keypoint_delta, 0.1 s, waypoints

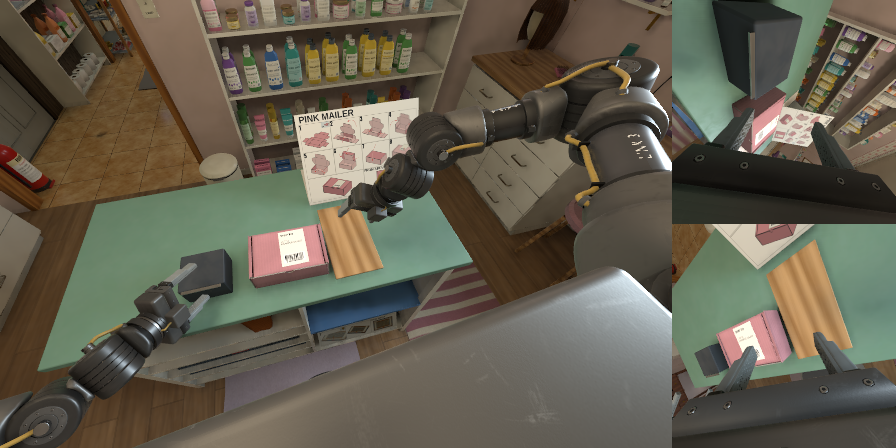R 55 541 417, -39 89 24, 92 38 8, 80. L -324 578 243, 22 45 86, -12 -87 48, 80. Base. Camera 732, 0 81 58, 100 0 0

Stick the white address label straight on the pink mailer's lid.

R498500500 L499501500501494502501503499 B500500500
